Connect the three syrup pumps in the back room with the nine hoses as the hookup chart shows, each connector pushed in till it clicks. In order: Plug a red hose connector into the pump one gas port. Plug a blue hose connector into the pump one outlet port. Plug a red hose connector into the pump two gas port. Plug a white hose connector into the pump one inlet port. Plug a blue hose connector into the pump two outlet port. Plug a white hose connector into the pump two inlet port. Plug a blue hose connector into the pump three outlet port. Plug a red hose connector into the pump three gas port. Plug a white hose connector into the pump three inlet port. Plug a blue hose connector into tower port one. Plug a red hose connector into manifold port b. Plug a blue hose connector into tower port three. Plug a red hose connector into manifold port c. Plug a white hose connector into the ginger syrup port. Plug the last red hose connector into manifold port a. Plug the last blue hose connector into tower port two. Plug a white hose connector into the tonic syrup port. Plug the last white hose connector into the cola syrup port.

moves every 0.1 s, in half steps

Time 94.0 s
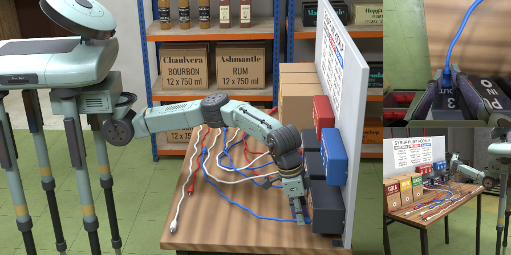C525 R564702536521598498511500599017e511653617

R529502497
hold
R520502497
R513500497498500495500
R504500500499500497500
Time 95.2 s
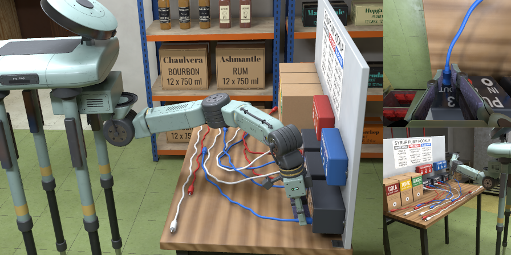C525 R565702536521598498511500599017e512653618

R500500500499500502513e499494497
hold
hold
R500500500
hold
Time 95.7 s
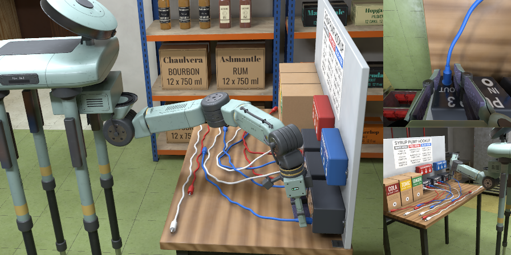C525 R565702536521598497511501599030e511652618

hold
R500498500
R497486501
R493472501500500500497
R487452504500502500500
R477440510500506500500
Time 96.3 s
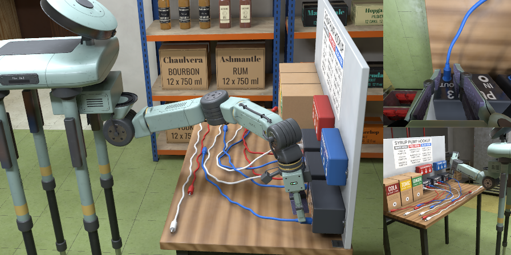C525 R563696536521598497512501599027e511650618

R463452524500516500500
R454476537500526500500e506476571
R449492546499532502500e508484585
R443496549496534503500e508492590
R440498550498536504500e503498585
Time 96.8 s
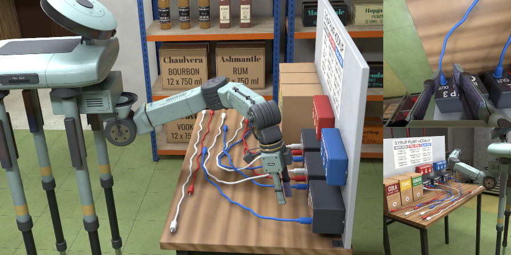C525 R551689546520598491535502594027e512644637

R439498552498538504500
R439498552498538504500
R439498552498538504500
R439498552498538504500e493510571
R439500552501538503500e490510567
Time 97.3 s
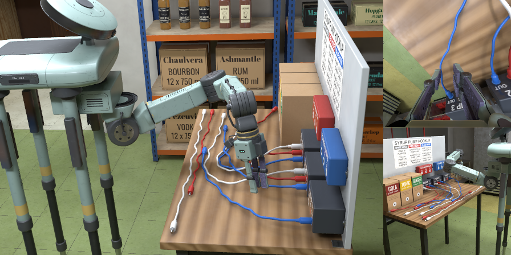C525 R536688559515597483562504578027e511646658

R438498554501538503500e489514564
R439498552500536504500e489520560
R440498550500536504500e488522557
R439498552500538504500e488526554
R440498550500538504500e487526552
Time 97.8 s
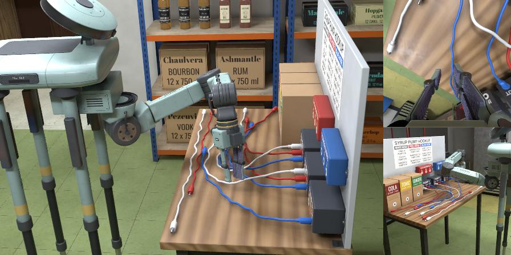C525 R518687574506598479587505549027e508651674

R440500550500538504500e485526551
R440500550500538504500e485528546
R439500552500538504500e484530544
R438506554500538504500
R441512553500536504500
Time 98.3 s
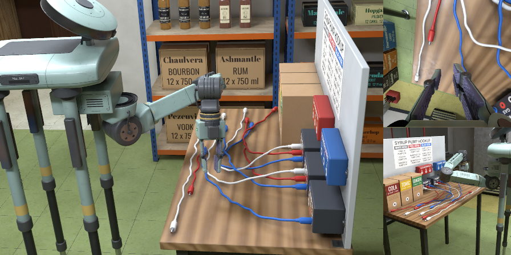C525 R503687587497597478598507520027e504658687

R440526555502538505500
R443540554502536505500
R456550542501528503500e481548533
R469552529501520503500
R483538516501512503500
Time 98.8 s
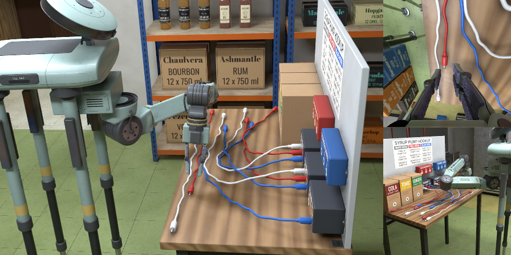C525 R489698601488597480599509489027e499671697

R491522509501506503500
R495510504
R499504502
hold
hold
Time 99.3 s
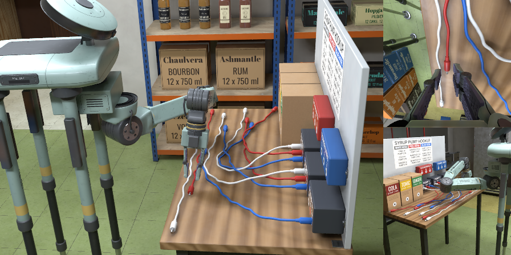C525 R488701602487597481598511486027e498674698

hold
R501508498501500503500
R501520498501502507500
R500534500500502509500
R499542502501500507500
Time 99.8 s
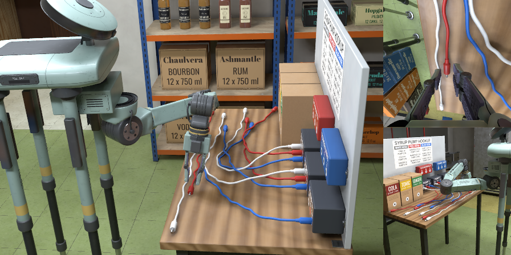C525 R488706602482597481598516486027e498678698

R495538502502500505500
R495528502
R497518501
R500512500
hold
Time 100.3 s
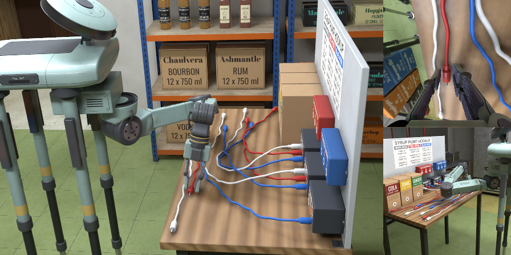C525 R487712602480596482597517486027e497683698

hold
R500502500500500500473
hold
hold
R497502501
hold
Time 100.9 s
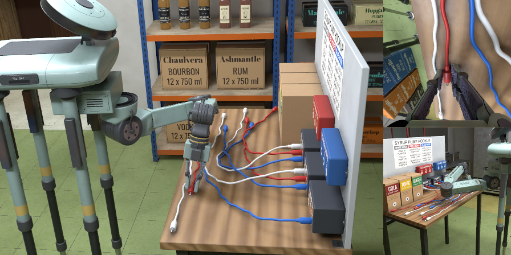C525 R487712602480596482597517486018e497683699

hold
R500500500
hold
hold
hold
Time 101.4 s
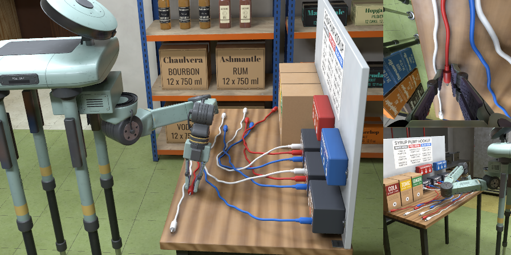C525 R487712602480596482597517486017e497683699

R503486499500496500500e500484504
R505470498500490500500
R513452493500480500500
R521442486500472500500
R533444479499468497500
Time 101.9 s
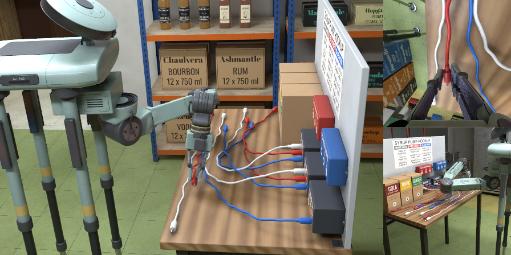C525 R491701600484596479599517502017e498675698

R542454470500466496500
R549468462500464496500
R553482458500462496500e515454472
R557490455501462494500
R561492453501464494500
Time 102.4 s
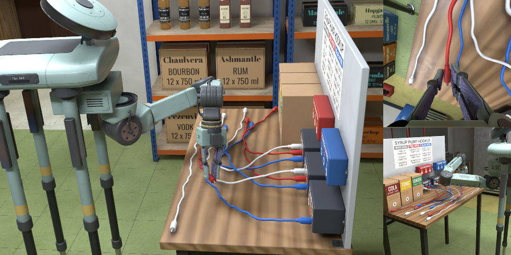C525 R503695590495597477594513532017e502663691

R558496453503464495500
R560496454503462495500
R560494454504464493500e517462455
R560494454504464493500e514458451
R558496453503464495500
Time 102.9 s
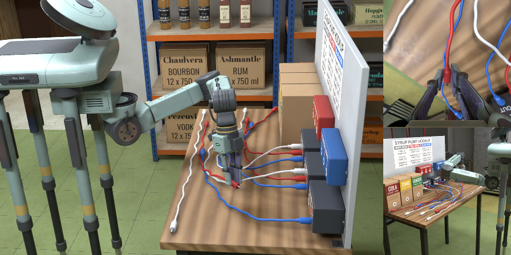C525 R521693576507598481576507565017e507653678

R558496453503464495500
R557496455503464495500
R560496454503464495500
R560498454505464496500
R558502453505464496500e509478430
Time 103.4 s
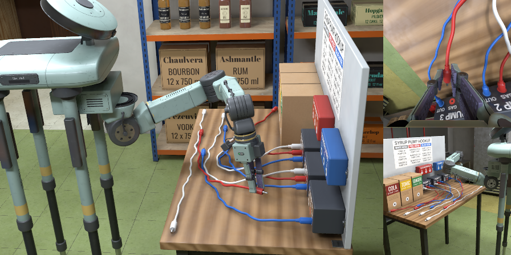C525 R536692564516598488550502587017e511648661

R559510452504464497500e507484429
R561516453502464496500
R562528451501464498500
R561534453501466498500
R560530463501474498500
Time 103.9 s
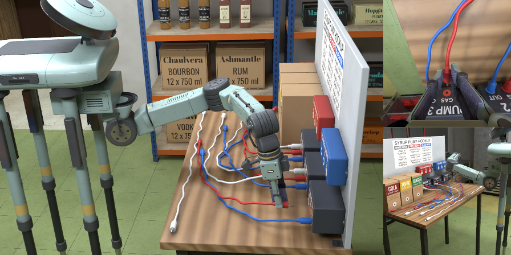C525 R551698552519598496522500598017e514648640

R553520476499484497500
R538510488
R522504496
R512502499e498494495
Re499496497
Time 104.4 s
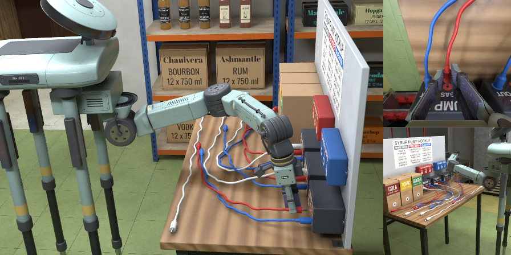C525 R560700548520598497515500599017e514650633

R501500498
R500500500
hold
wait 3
R503502499499498502500
R504504500501496503500
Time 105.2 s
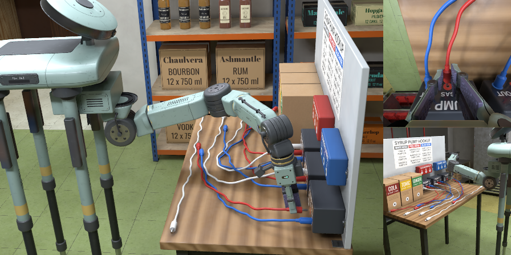C525 R561700548520598497515500599017e514650633

R504504500
R505500498
R507500499
R507500499
R509500500
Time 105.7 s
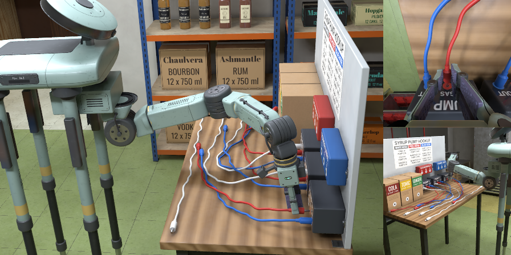C525 R562701548519598498514500599017e514651632

R509500500
R505500498
hold
hold
hold
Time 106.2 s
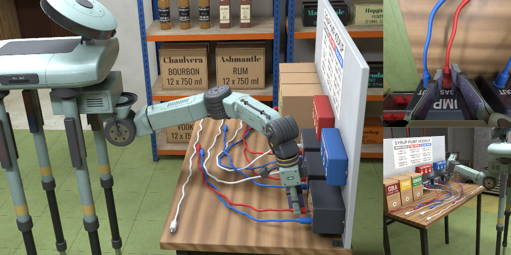C525 R563701548519598498513500599017e514651631

R507500499
R514500498
R519500498497500496500
R520502497499500493500
R522502498499500493500
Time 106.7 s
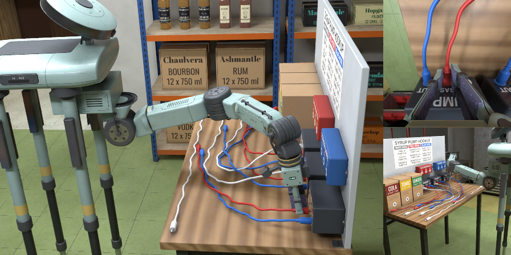C525 R565701548519598498513499599017e514652630

R524502497497500492500
R526502498
R524500497
hold
hold
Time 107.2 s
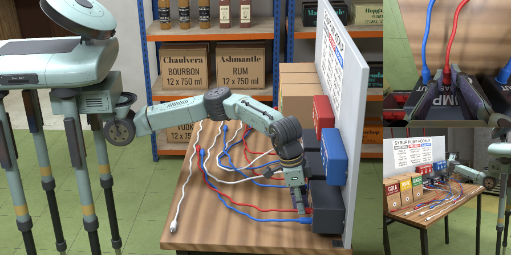C525 R566701548520598498514500599017e514652629

R510500498498498495500
R503500499499498497500e497490505
R497500501499500502500
R495498502
R493498501
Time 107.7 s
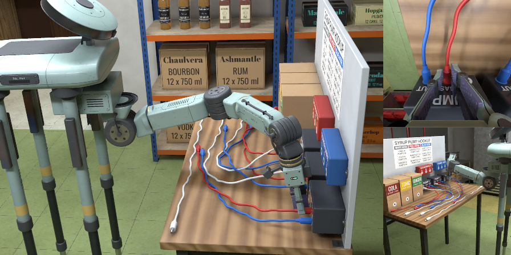C525 R566701548520598497514500599017e514651630

hold
hold
R496498500
R498498499501500503513
hold
hold
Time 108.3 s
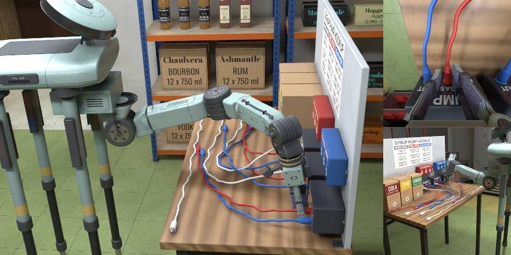C525 R566701547520598497514500599028e514651629

hold
R502498501
R497486501
R493470501500500500497
R483450502500504500500
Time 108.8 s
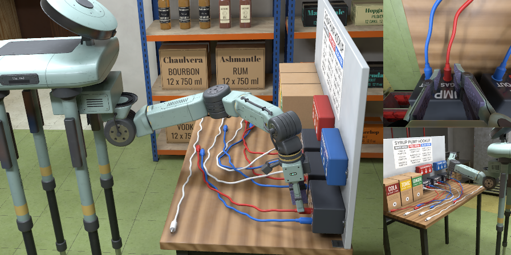C525 R565696548520598497514500599028e513650629

R471440503500508500500
R453454503500518500500e494472524
R440480503500530500500e498478535
R430494504502536501500
R426496504499538502500
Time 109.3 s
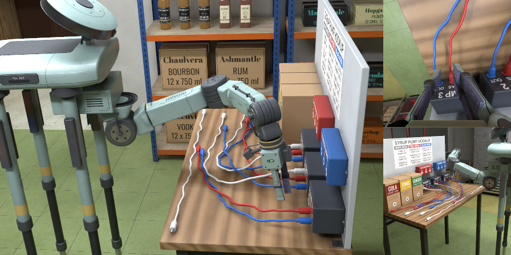C525 R550688549519598493537500593027e512644637

R424498503499540502500
R426500504500538500500
R424498503502538501500e499498529
R424498503501540503500e498496526
R424498503501540503500
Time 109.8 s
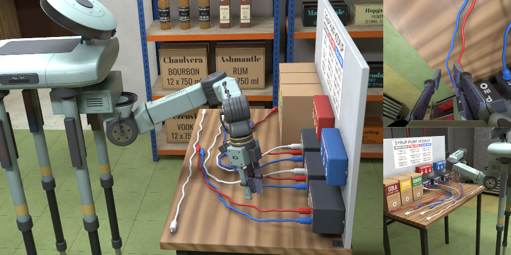C525 R529687550515598486568500574027e512644646

R427500505499538502500
R424498503499540502500
R426498504500538500500e499502511
R426498504502538501500e499500506
R424498503502540501500e502506505
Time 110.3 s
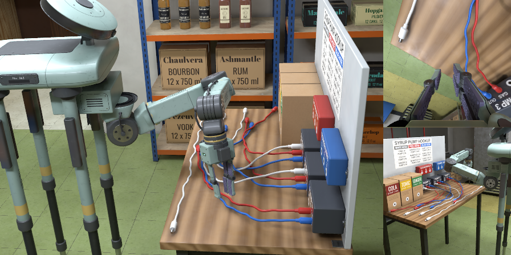C525 R509686551510598482590499544027e512645651

R424498503499538502500e504510502
R424500503499538502500e504512497
R423504505499538502500e505514496
R421514504502540501500e506514489
R421524504502540501500e507518486
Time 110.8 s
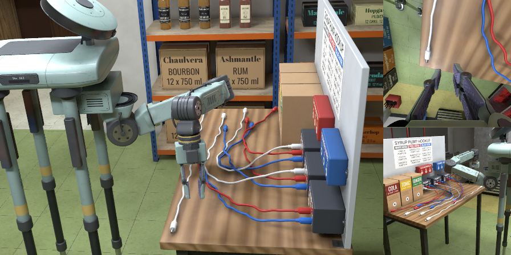C525 R488688553503598480600499509027e513648650

R421538504499538502500e507524486
R433548504499530502500
R451552504499520502500
R470540502499512502500
R486524502
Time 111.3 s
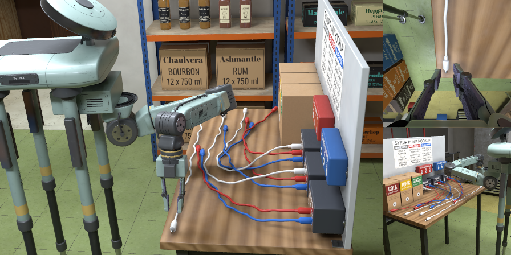C525 R474700554498598479599500488027e515655647

R494510499502502501500
R498504499
R500502500500500500500
hold
hold
hold
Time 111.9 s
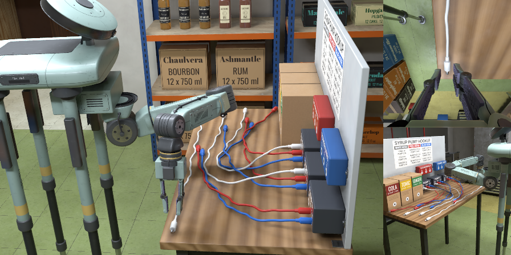C525 R473701554497598479599500487027e515655646

R500510500
R502522501
R502536501
R500542500
R500538500e503512504
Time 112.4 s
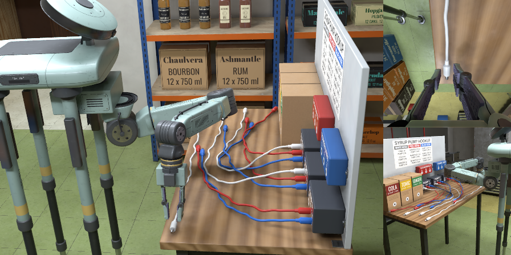C525 R474708554497598479599500487027e516659646

R500530500
R502520501
R500512500
hold
hold
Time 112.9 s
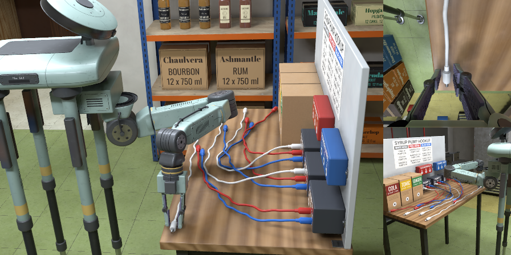C525 R474713554497598479599500488027e516661647

R500500500500500500473
hold
hold
hold
hold
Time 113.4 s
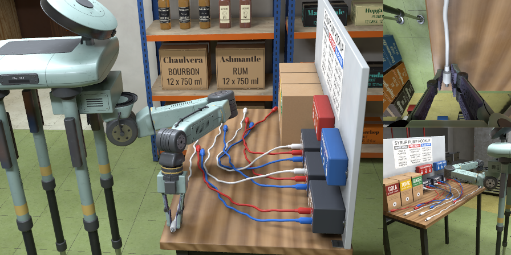C525 R474713554497598479599500488017e516661647

hold
hold
hold
R502486501500496500500
R506470501500490500500
